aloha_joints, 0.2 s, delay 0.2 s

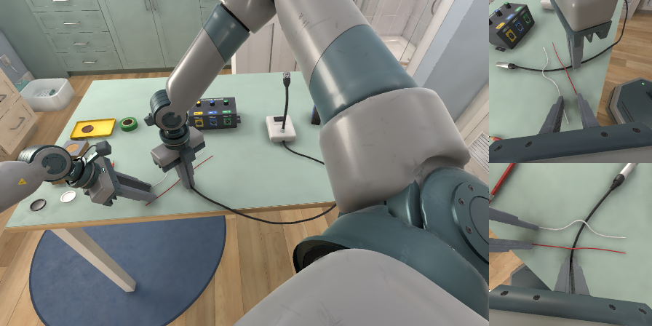R joints -66 147 34 113 96 -44 65, 546 -256 815, 0 0 -100, 3 -100 0, 5. L joints 77 12 -94 82 -82 52 -38, 596 -153 819, -11 -55 -83, -98 20 0, 33. Torso joints 674. Camera 112 -57 1398, 48 -47 -74, -70 -71 0
[1.345, 0.207, -1.646, 1.434, -1.423, 0.915, -0.663, 0.26, -1.148, 2.563, 0.587, 1.964, 1.671, -0.770, 1.138, 0.04, 0.674]

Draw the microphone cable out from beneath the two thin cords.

[1.345, 0.206, -1.647, 1.433, -1.424, 0.915, -0.662, 0.26, -1.111, 2.420, 0.533, 1.969, 1.656, -0.790, 1.005, 0.00, 0.674]
